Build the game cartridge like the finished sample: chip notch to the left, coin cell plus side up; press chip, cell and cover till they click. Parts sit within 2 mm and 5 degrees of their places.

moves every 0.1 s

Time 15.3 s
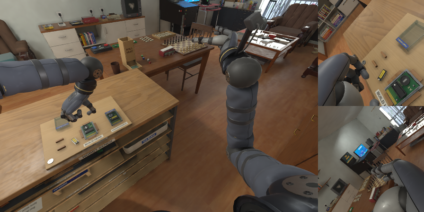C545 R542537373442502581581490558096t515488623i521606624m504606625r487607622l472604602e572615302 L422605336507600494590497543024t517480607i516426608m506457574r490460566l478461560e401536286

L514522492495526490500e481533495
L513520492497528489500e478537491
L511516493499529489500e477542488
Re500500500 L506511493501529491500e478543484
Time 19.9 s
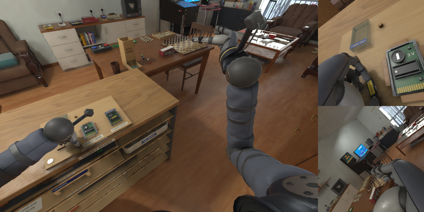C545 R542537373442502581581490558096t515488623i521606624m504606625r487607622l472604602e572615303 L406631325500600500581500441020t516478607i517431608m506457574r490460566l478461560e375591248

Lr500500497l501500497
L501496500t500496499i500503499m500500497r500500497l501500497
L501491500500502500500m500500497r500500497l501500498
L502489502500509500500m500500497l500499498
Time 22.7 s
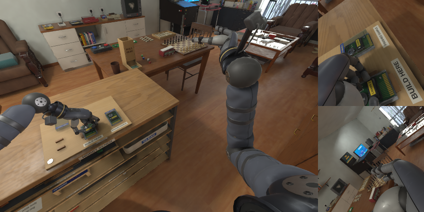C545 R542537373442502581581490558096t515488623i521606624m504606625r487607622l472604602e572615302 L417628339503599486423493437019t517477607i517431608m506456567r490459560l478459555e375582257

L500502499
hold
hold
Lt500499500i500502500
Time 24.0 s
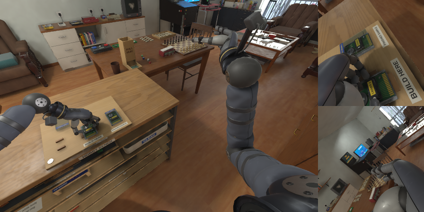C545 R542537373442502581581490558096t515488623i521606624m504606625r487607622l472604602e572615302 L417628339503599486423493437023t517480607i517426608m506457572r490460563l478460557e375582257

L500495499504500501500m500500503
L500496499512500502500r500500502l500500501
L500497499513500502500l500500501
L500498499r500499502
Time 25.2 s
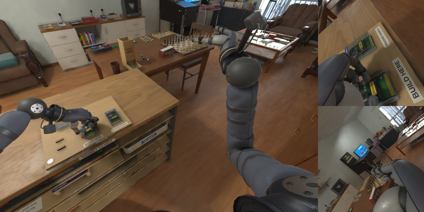C545 R542537373442502581581490558096t515488623i521606624m504606625r487607622l472604602e572615302 L417628340500600500423500437014t517474607i517434608m506457574r490459566l479461560e373583251

L500504500t500499500i500503500
L500506500t501497500
L500509499
L500513499t501496498i501505498m500500499r500500499l500500499
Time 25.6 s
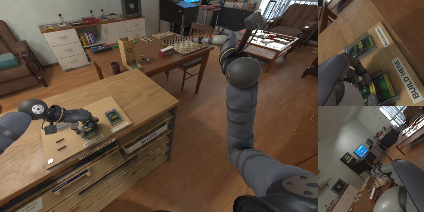C545 R542537373442501581581490558096t515488623i521606624m504606625r487607622l472604602e572615303 L417628340501600501423501436010t517472606i518436607m506457574r490459566l479461560e373583252

L499516499t501491496i502510496m500500497r500500497l500500497
L499516499t501488496i502512495m500500497
Lt501492499i501507499m500500497r500500497l501500497
L499510498t501498502i499499503m500500497r500500497
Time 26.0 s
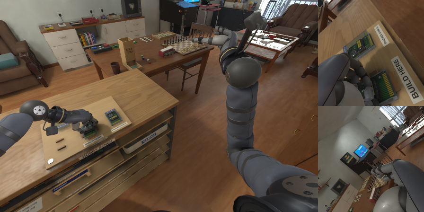C545 R542537373442501581581490558096t515488623i521606624m504606625r487607622l472604602e572615303 L417630341501600501423501436000t517460600i520447601m506457570r490460563l479461556e373584252

L499504498t501502504i499495505m500500497r500500497l501499498e498497499
L499501499t500505504i498493505m500500497r500500497l500499498
L499499500t500506504i498493505m500500497r500500497l500500498
L499498500t500506503i499493504m500500497l500500498
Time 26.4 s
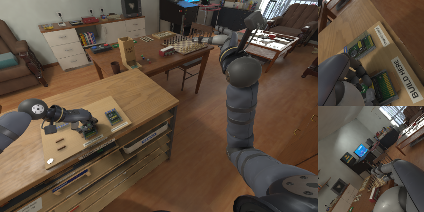C545 R542537373442502581581490558096t515488623i521606624m504606625r487607622l472604602e572615303 L417628340501600500423500437000t518464604i519442605m507457566r490460559l479460554e372582252

Li499495503m500499499r500499499l500499499
Lt500503501m500499501l500499500
Li499497501m500500503r499499501l500500502
Lt500502501m500500503r500500502
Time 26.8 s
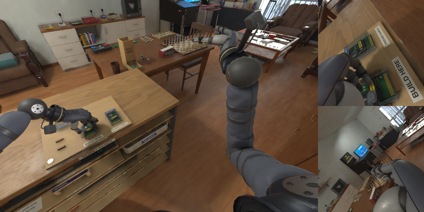C545 R542537373442502581581490558096t515488623i521606624m504606625r487607622l472604602e572615303 L417628340500600500423500437005t518467605i518439606m507456567r490459559l478459554e372582252

L500502500m500500503r500500503l500501503
Lt500502501m500500503r500500503
L500506500i500498501
L500511500m500500502l501500501
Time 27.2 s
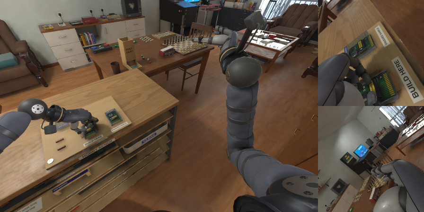C545 R542537373442501581581490558096t515488623i521606624m504606625r487607622l472604602e572615303 L417628340501600500423501436006t518468605i518438606m507456571r490459563l478460556e372582252

L500515499r500500501
L500519499
L500521499l500500501
Lt500500502i499500502
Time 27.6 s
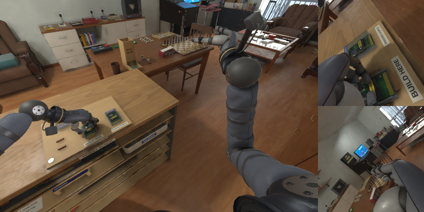C544 R542536373442501581581489558096t515488623i521606624m504606625r487607622l472604602e572615304 L416629341501600502423502436006t518468603i519438604m507456571r490459563l479460557e372583253

L500516499t500498502i500502502m500500498r500500498l500500499
L500510500t500496501i500504501m500500497r500500497l500500498
L500504499t501497501m500500497l501500498
L500501499t501499501i500501501m500500497r500500497l501499498
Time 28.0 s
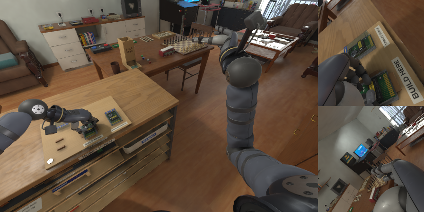C545 R542537373442502581581490558096t515488623i521606624m504606625r487607622l472604602e572615302 L417628340501600500423501436002t518465604i519440605m507456568r490459561l479460555e372583251

L499499499t500501502i499499502m500500497l501499498
Lt500503502r500499498l500500498
Li500498501l500500499
Li500498501m500500502r500500501l500500501
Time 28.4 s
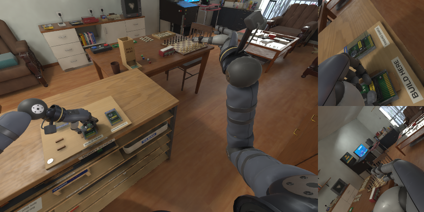C545 R542537373442502581581490558096t515488623i521606624m504606625r487607622l472604602e572615303 L417628340500600500423500436004t518467605i518439606m507456566r490458559l479460553e372583252

Lt500502500m500500503r500500502
L499497499
L498492496500499500500t500503501i499497501m500500503r500501503l500500502
L494488491501496500500t500504501i499496501m500500505r500502504l500500503
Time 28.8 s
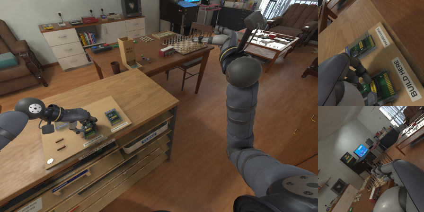C545 R542537373442502581581490558096t515488623i521606624m504606625r487607622l472604602e572615302 L416626338500600500424500435008t518469606i518437607m507456570r491459562l479460556e372582251

L488488483500492500500t499504501m500500505
L482491474500488500500i500498500
L477493467500484500500t500501500i500499500r500500502l500500501
L474496463500482500500l500501501
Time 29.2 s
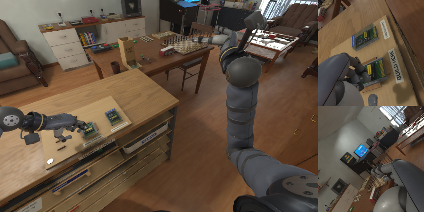C545 R542537373442502581581490558096t515488623i521606624m504606625r487607622l472604602e573615302 L407622326500600500439500421012t517472607i517434608m507456574r491460565l478460558e365578237

L473499462500482500500l500501502
L474501463500483500500
L475503464500484500500
L478506469499486499500
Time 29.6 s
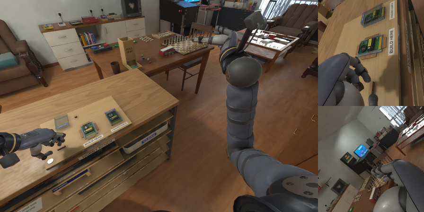C545 R542537373442501581581490558096t515488623i521606624m504606625r487607622l472604602e572615303 L396623310500600501461501408012t517472606i517434608m507456574r491460566l478461560e361570215

L483508475499488499500
L488509483500492500500
L494509492500496501500
L498507497
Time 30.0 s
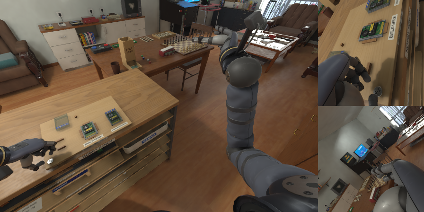C545 R542537373442502581581490558096t515488623i521606624m504606625r487607622l472604602e572615303 L391627304500600500471500404012t517472606i517434608m507456574r491460566l478461560e361565206

hold
hold
L500500500
hold
L500503501
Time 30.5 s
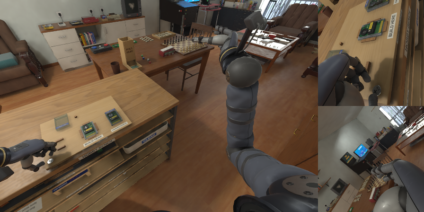C545 R542537373442502581581490558096t515488623i521606624m504606625r487607622l472604602e572615303 L391627304500600500471500404012t517472606i517434608m507456574r491460566l478461560e361565206

L500506501500501500500
L500508501500502500500
L500509500
L500509500500501500500
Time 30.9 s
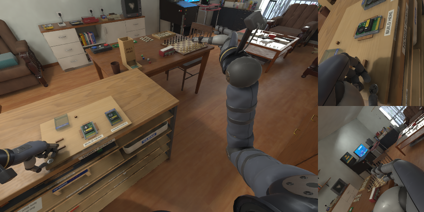C545 R542537373442502581581490558096t515488623i521606624m504606625r487607622l472604602e572615303 L391631304500600500469500405012t517472606i517434608m507456574r491460566l478461560e361566207

L500506500
L500503500
hold
hold
Lt500495500i500505500
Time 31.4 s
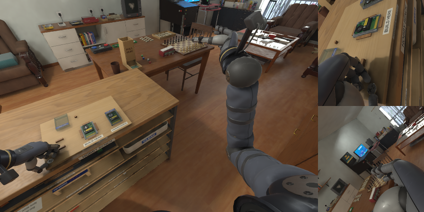C545 R542537373442502581581490558096t515488623i521606624m504606625r487607622l472604602e572615303 L391632304500600500468500405012t517472606i517434607m507456574r491460566l478461560e361566207

hold
hold
Li500505500
Lt500502500i500501500
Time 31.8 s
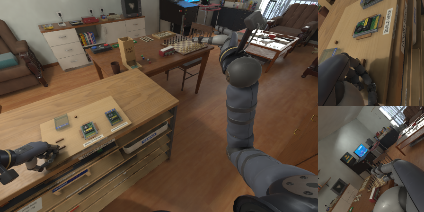C545 R542537373442502581581490558096t515488623i521606624m504606625r487607622l472604602e572615303 L391632304500600500468500405006t517468607i518438608m507456574r491460566l478461560e361566207

Lt500500499i500502499m500500499r500499499l501500499
Lt500499498i500503498m500500497r500500497l501500497
hold
L500498500t501497499i501504499m500500497r500500497l500500497
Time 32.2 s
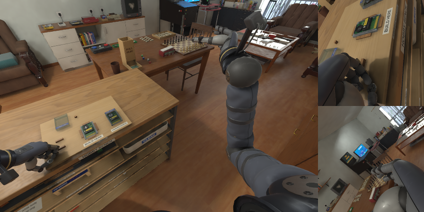C545 R542537373442502581581490558096t515488623i521606624m504606625r487607622l472604602e572615303 L391632304500600500468500405007t517469606i518439607m507456572r491460563l479460557e361566207

L500494500t501496499i501505499m500500497r500500497
L502490504500503500500m500500497l500500498
L506488511500507499500t500495498i501506498m500500497r499500497l500499498
L509489520500512499500e499507522
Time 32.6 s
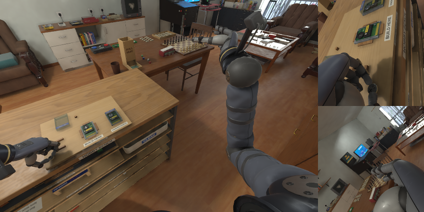C545 R542537373442502581581490558096t515488623i521606624m504606625r487607622l472604602e572615303 L392628307500600500464500407006t518469607i518439608m507456568r490460560l479460555e361567209

L513491527500516500500m500500497r500499497l500499498e501514533
L516493533500520500500e503518540
L518496535499523500500m500500497l500499498
L518496537500523500500m500499498r500499499l500499498
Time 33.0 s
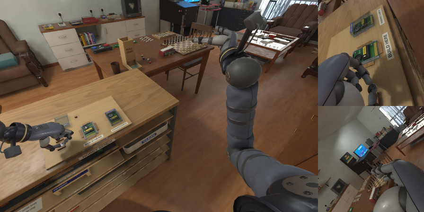C545 R542537373442502581581490558096t515488623i521606624m504606625r487607622l472604602e573615302 L400625322501600499434500425006t518469607i518439608m507456564r491459557l478459552e363574227

L519497538500523500500
L519499537500523500500
L518501535500522500500m500499499r499499499
L515502530500520500500
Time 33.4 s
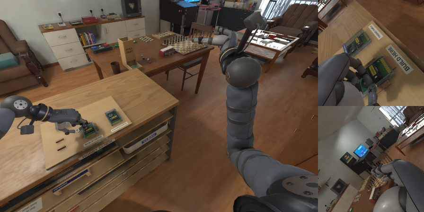C545 R542537373442502582581490558096t515488623i521606624m504606625r487607622l472604602e572615302 L408625338501600498413500451007t518469607i518439608m507455563r490458556l478458551e371580250

L513503524501516500500
L509505517501511500500
L504507509500506500500
L501507503
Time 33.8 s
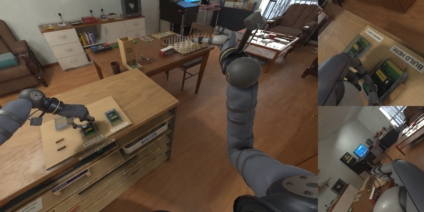C545 R542537373442502581581490558096t515488623i521606624m504606625r487607622l472604602e572615302 L412628344501600498406501465007t518469607i518439608m507454562r490458556l478458551e378582262

hold
hold
hold
L500501500499499500500
